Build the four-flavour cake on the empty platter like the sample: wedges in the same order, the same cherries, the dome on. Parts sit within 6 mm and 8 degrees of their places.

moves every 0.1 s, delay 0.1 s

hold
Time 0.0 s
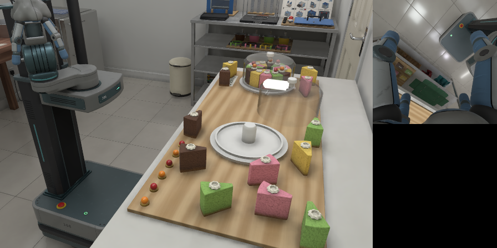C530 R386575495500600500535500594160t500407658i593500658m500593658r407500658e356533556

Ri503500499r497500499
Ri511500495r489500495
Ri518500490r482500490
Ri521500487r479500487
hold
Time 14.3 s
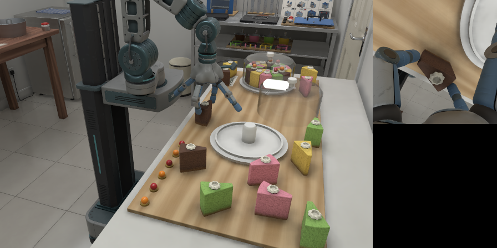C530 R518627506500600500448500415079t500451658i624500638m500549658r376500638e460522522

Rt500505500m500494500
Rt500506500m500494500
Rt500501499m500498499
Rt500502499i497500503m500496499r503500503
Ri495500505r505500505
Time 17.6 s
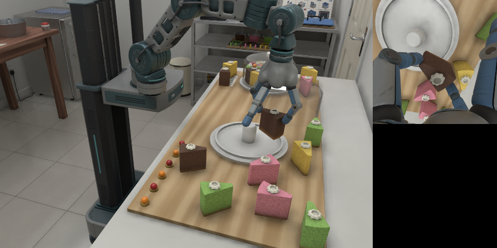C530 R563613456499600500566501425068t500457657i619500642m500545657r381500642e505539497

R497524503502500501500
R499520501503500503500
R501516500504500504500
R502512499505500504500
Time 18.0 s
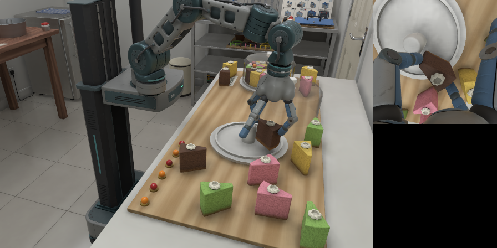C530 R563621456495600504566506425068t500457657i619500642m500545657r381500642e508542495

R501508497504500503500
R501504498502500502500
R501502500501500501500t500501500
Rm500499500
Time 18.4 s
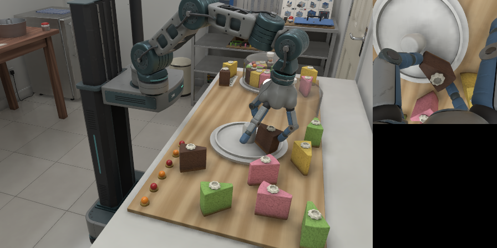C530 R563623456492599508566511426068t500457657i619500642m500544657r381500642e511545493

Rt500499500m500501500
Rt500497500m500504500
Rt500494500m500506500
Rt500490500i502500498m500509500r498500498
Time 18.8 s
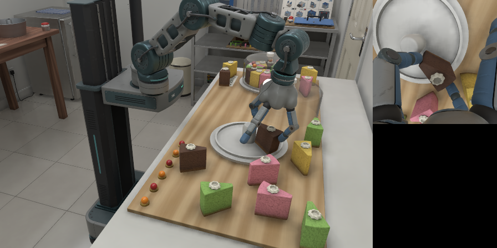C530 R563623456492599508566511426074t500454657i619500642m500548657r381500642e511545493

Ri503500497m500506500r497500497
Ri504500496m500504500r496500496
hold
Ri502500498
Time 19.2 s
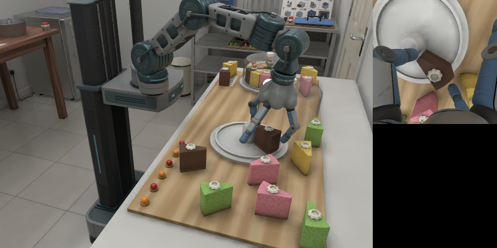C530 R563623456492599508566511426088t500446657i623500639m500553657r377500639e511545493

hold
Rr499500499
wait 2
R504491501500503500500
R510483502499507500500
R522484507498514500500
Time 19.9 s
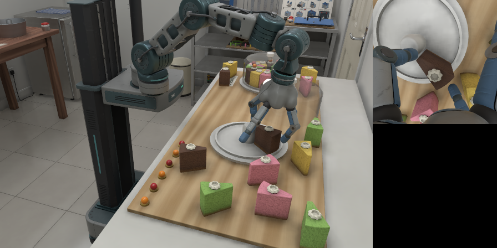C530 R564621456492599508564511424088t500446657i624500638m500553657r376500638e512545493

R532491513497522500500
R540497517496531500500
R542500518495537499500e528506513
R543500518495540499500e528508515
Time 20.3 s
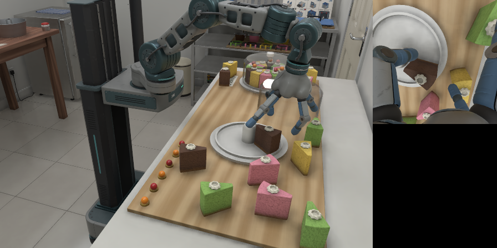C530 R578617461494600506533507406088t500446657i624500638m500554657r376500638e523546498

R542499518495540498500e528508516
R542498518496536498500
R540497517497531498500
R533500514498522498500
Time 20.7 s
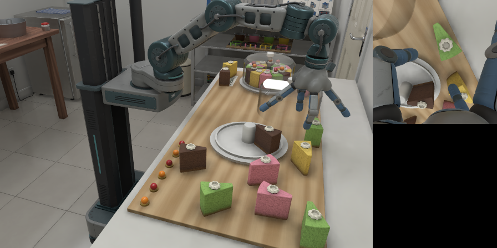C530 R595617469498600502479501402088t500446657i624500638m500554657r376500638e535551504

R526503511498513499500
R514503506
hold
R500500499500500499500
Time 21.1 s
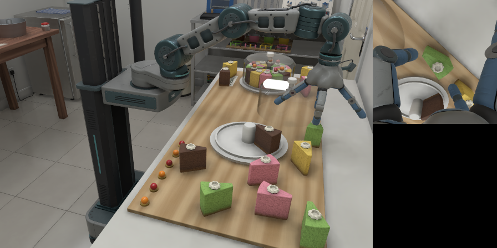C530 R604618473499600500463500407088t500446657i624500638m500554657r376500638e541555507

R499499499
hold
hold
R500510500
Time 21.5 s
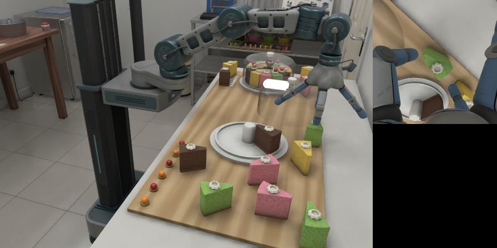C530 R604617473500600500463500407088t500446657i624500638m500554657r376500638e540555507

R500520498
R500524499
R500520499500499500500
R500512500
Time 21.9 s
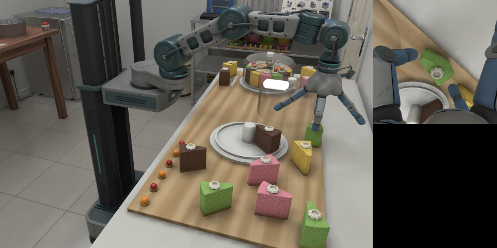C530 R604626472500600500463500407088t500446657i624500638m500554657r376500638e541556506

hold
hold
Rt500505500m500495500
hold
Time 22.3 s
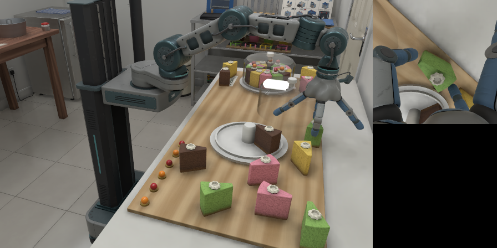C530 R604627472500600500464500407087t500447657i624500638m500553657r376500638e541556506

Rt500505500m500495500
Rt500505500m500495500
Rt500505500m500495500
Rt500505500m500495500
